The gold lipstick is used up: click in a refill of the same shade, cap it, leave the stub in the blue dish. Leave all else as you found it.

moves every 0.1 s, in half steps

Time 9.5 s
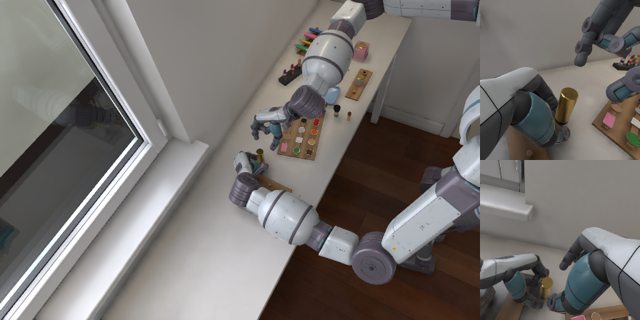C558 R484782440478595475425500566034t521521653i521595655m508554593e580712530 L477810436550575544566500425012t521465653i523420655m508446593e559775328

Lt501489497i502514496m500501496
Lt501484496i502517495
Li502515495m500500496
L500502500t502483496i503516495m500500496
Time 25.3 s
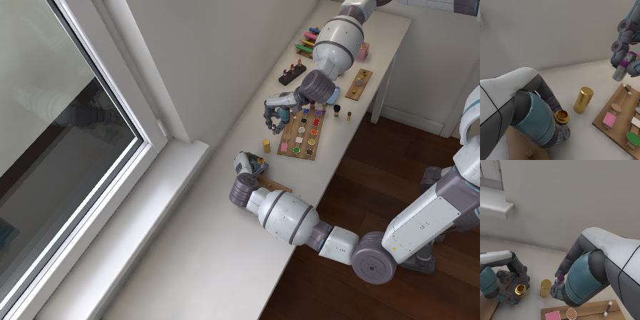C558 R493780454477594476425499566003t522539653i524570655m509556579e592709544 L477810436550575544566500425010t522464653i524422655m509445579e560775328

R569482578e576480571
R569486578e581482568
R571494579e583486565
R571498579500500500500e588488560
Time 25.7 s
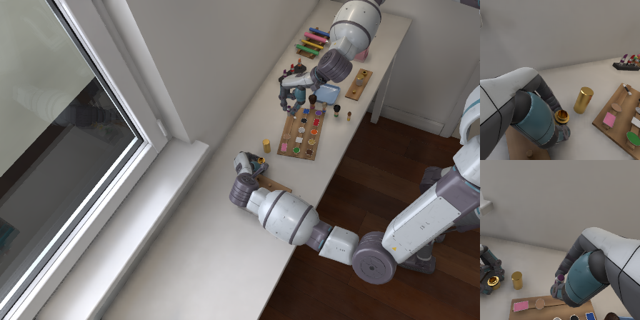C558 R510776472477594476425499566003t522540653i524571654m509556579e609705559 L477810436550575544566500425010t522464653i524422655m509445579e560775328

R571504579e595490557
R569506578e596488551
R569514578500502498500e597492545
R569516578e600494539
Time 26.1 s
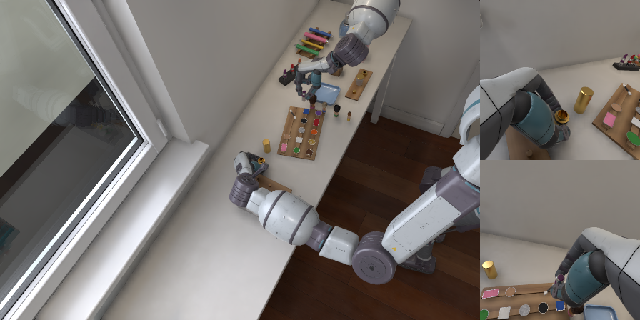C558 R525777489477594476426498567003t522540653i524571654m509556579e630703571 L477810436550575544566500425010t522464653i524422655m509445579e560775328

R569522576e603494536
R567530574500500500500e604498530 Lt500483496i502517495
R562540571e599502523
R559550566e591504515
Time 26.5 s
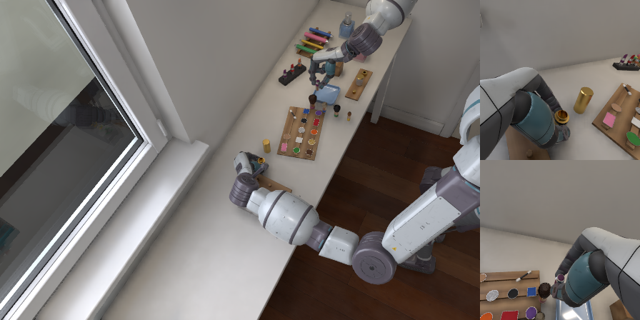C558 R539783505476594477426498567003t522540653i524571654m509556579e652703577 L477810436550575544566500425011t522464653i523422655m509445579e560775328

R549562554e568512507
R533562539e546516503
R520552522500500500500e524516501
R510532514e513512498
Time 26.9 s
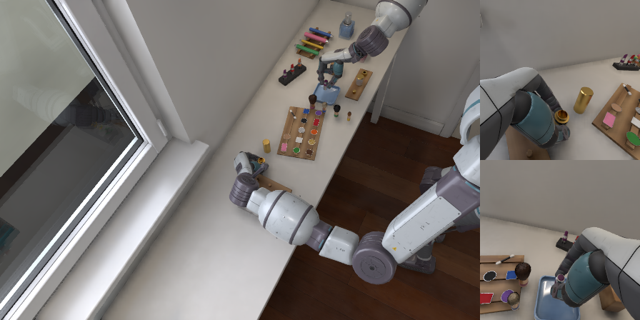C558 R548794514477594477426498567003t522540653i524571654m509556579e663706579 L478810436550575544566500425010t522464653i523422655m509445579e560775328

R503516507e504506499
hold
R500500498
hold
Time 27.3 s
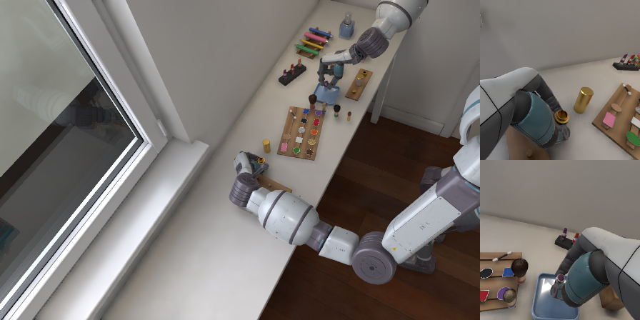C558 R548797515476594477426498567003t522540653i524571654m509556579e664706579 L477810436550575544566500425010t522464653i523422655m509445579e560775328

R500502500
R498512500
R498524498
R498534498502502502500
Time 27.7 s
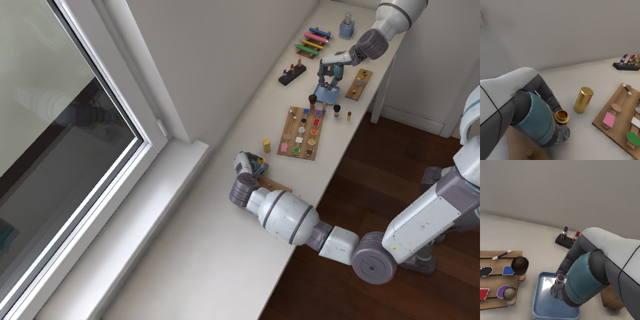C558 R548799514476594477426498567003t522540653i524571654m509556579e664708578 L477810436550575544566500425010t522464653i523422655m509445579e560775328

R498538498
R498532500e491512496
R500524502
R500512500
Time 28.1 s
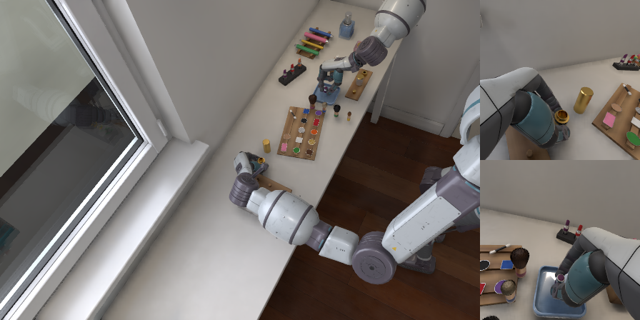C558 R548806514475594478426496568003t522540653i524571654m509556579e662711577 L477810436550575544566500425011t522464653i523422655m509445579e560774328

hold
hold
R500506500
Rt500511497i502488496
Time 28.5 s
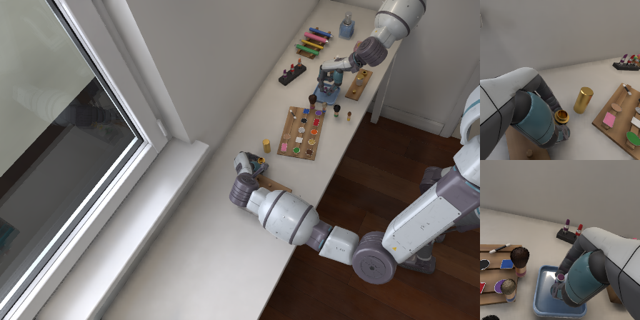C558 R548806514475594478426496568003t522540653i524571654m509556579e662711577 L478810436550575544566500425010t522464653i523422655m509445579e560775328

Rt500504499i501496499
Rt500499500i500501500
hold
Rt500499500
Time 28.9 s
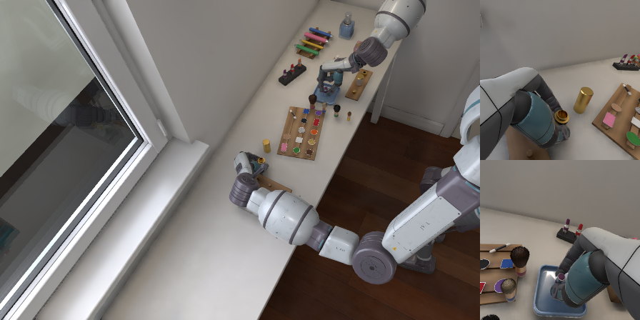C558 R548806514475594478426496568005t522539653i524573655m509556579e662711577 L478810436550575544566500425010t522464653i523422655m509445579e560775328

Rt500499500i500500499
Rt500497500i499503500
Rt500493500i498509500m500499503
Ri499509500m500500505
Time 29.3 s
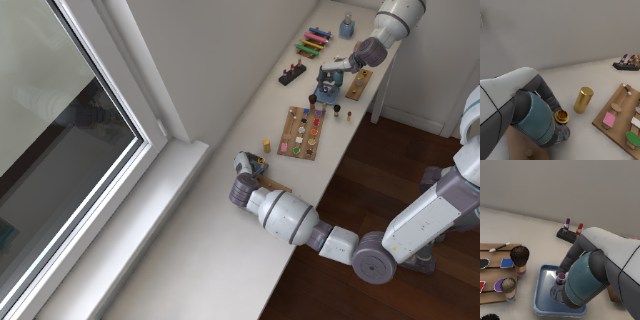C558 R548807514475594478426496568010t522535653i524576655m509555579e662711577 L477810436550575544566500425010t522464653i523422655m509445579e560775328

Rt499498500i499506500m500497507
Ri500502500m500499508
Rt500502500m500501505
Rm500502505
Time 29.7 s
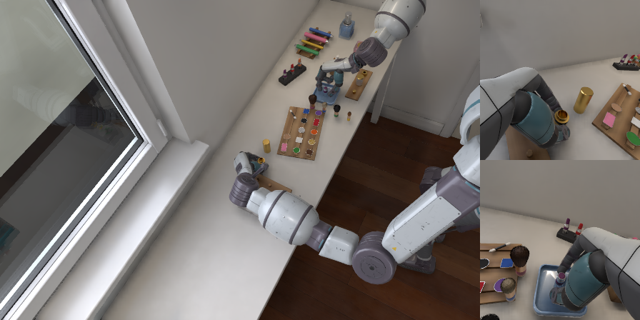C558 R548807514475594478426496568014t521533653i523582655m509554588e662711577 L477810436550575544566500425010t522464653i523422655m509445579e560775328

Rm500500503
Rm500500503
R500500500t500497500i499503500
R500490500
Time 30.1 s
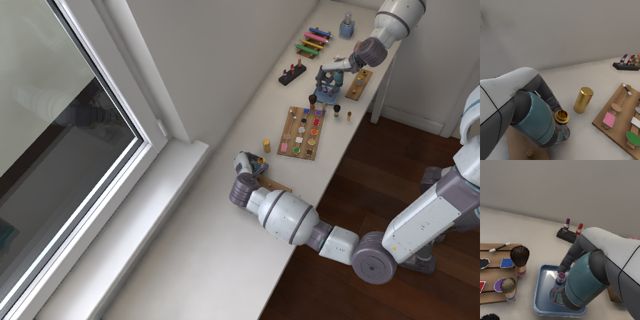C558 R548806514475594478426497568016t521532653i523584655m509555592e662711577 L477810436550575544566500425010t522464653i523422655m509445579e560775328

R498478502m500500501
R488462512500498500500
R473452523498494498500
R451456542498490498500e493460507
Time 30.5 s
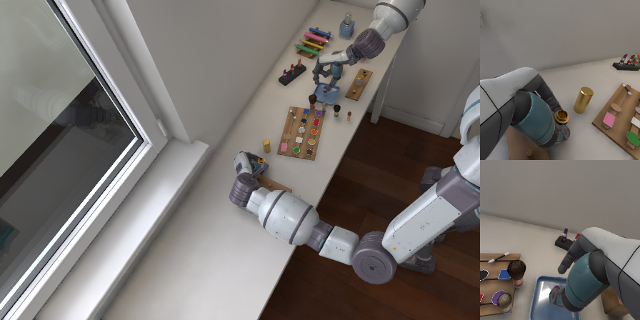C558 R545798518476594477424497565018t521531653i523585655m509554593e663708578 L478810436550575544566500425010t522464653i523422655m509445579e560775328

R432470556498488498500e480460506
R422482567498488500500e473468503
R422484569500488500500e469474500
R424484569500488498500e465472500
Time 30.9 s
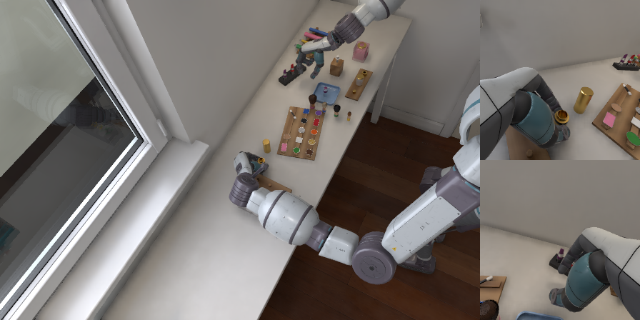C558 R531794530479594474419498559018t521531653i522585655m509554593e658700579 L477810436550575544566500425010t522464653i523422655m509445579e560775328

R425486565500486498500e456472496
R429488562500488500500e454476493
R437490553500490500500e458478494
R458494539500494500500e469486494
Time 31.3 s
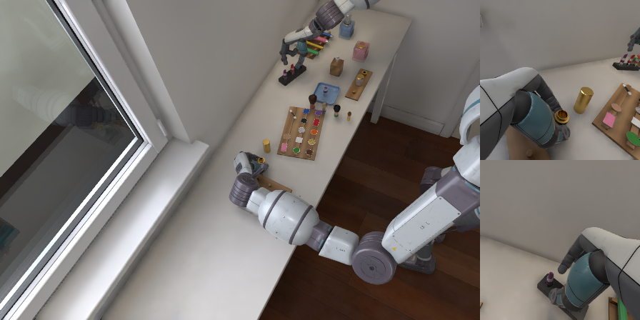C558 R515792544483594472414500551018t521531653i522585655m509554593e648695578 L477810436550575544566500425010t522464653i523422655m509445579e560775328

R475496522500496500500
R488496512
hold
hold
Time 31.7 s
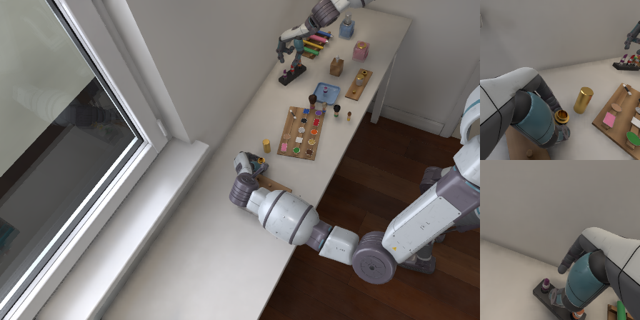C558 R513791546483594472413500550018t521531653i522585655m509554593e646693577 L477810436550575544566500425010t522464653i523422655m509445579e560774328

hold
R494508497
R489518494
R484536489
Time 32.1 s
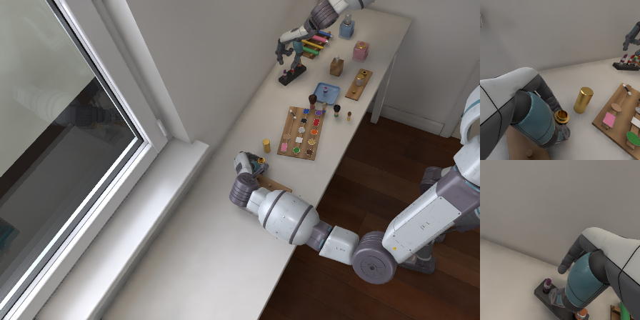C558 R511794545483594472413500550018t521531653i522585655m509554593e644695577 L477810436550575544566500425010t522464653i523422655m509445579e560774328

R481548484t500502500i500499500
R485550485t500501500e474530489
R490540488t500505499i500495499m500500499e479522492
R493530493t500501500i500499500m499500500
